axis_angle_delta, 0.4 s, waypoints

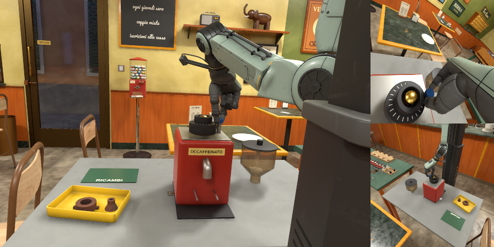R 483 194 275, 0 0 -100, 89 -46 0, 11, tips 19 35 149, 21 77 150, 8 53 77, -14 49 69. Camera -325 216 418, 97 11 -21, 12 -99 5

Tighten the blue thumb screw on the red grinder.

position: 0.0 0.0 -0.1; rotation: 0.01 0.00 1.00 27.7; gripper: 1.8; thumb: 0.0 -0.5 0.0; index: -0.1 0.5 0.0; middle: 0.0 -0.2 0.5; ring: 0.0 -0.1 0.6
